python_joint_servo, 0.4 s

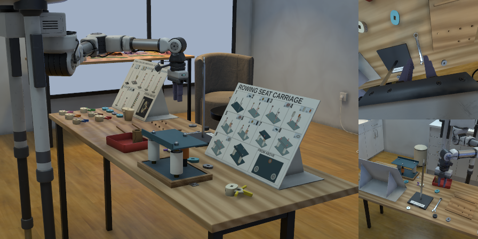R joints -51 96 89 103 85 89 134, 744 -2 167, 2 1 -100, 9 100 1, 28. Torso joints 591. Base. Camera -299 -1731 539, 51 83 -23, 85 -52 0
arm.servo_j([-0.897, 1.675, 1.555, 1.801, 1.482, 1.558, 2.331])
arm.gripper.move(0.028)
torso.move(0.591)
base.move(0.000, 0.000, 0.000)

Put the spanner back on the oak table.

arm.servo_j([-0.961, 1.735, 1.468, 1.905, 1.380, 1.622, 2.280])
arm.gripper.move(0.069)
